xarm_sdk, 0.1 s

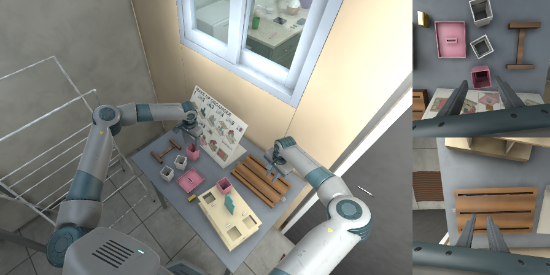R 703 -238 119, 1 0 -100, 52 86 0, 27. L 710 205 127, 0 0 -100, 22 97 0, 68. Base. Camera 111 -179 1088, 55 27 -79, 43 -91 -2
right.set_servo_cartesian([703.4, -238.2, 119.1, 179.8, 0.4, 149.0])
right.set_gripper_position(182)
left.set_servo_cartesian([710.3, 204.9, 126.8, 180.0, 0.0, 167.1])
left.set_gripper_position(451)
base.move(0.0, 0.0, 0.0)

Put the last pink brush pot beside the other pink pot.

right.set_servo_cartesian([703.5, -238.4, 119.0, 179.9, 0.4, 149.0])
left.set_servo_cartesian([710.4, 205.0, 102.0, 180.0, 0.0, 167.2])
